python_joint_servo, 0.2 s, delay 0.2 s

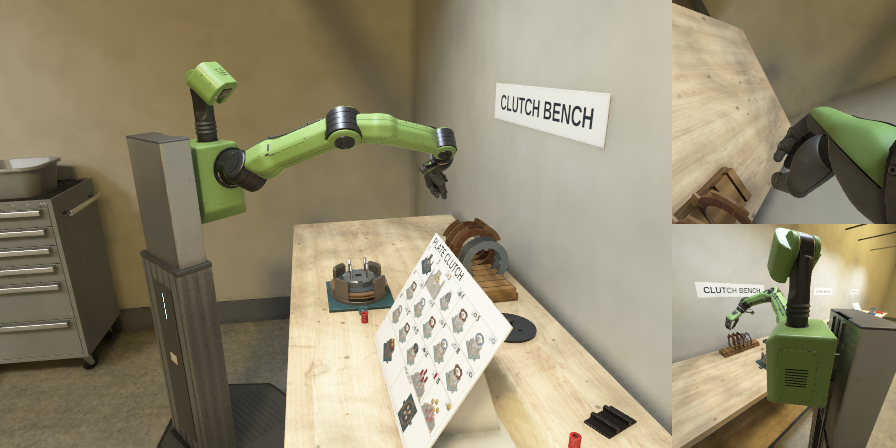R joints -34 121 61 60 61, 538 -525 244, 39 -12 -91, 41 91 5, 13, tips 15 33 124, 24 60 125, 6 61 125, -10 40 66. Torso joints 675. Base. Camera -684 -1370 646, 64 70 -32, 73 -69 -5
arm.servo_j([-0.593, 2.106, 1.069, 1.053, 1.060])
arm.gripper.move(0.013)
arm.move_thumb(0.015, 0.033, 0.124)
arm.move_index(0.024, 0.060, 0.125)
arm.move_middle(0.006, 0.061, 0.125)
arm.move_ring(-0.010, 0.040, 0.066)
torso.move(0.675)
base.move(0.000, 0.000, 0.000)

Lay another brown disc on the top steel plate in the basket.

arm.servo_j([-0.680, 2.048, 1.065, 0.959, 1.133])
arm.move_middle(0.006, 0.061, 0.126)
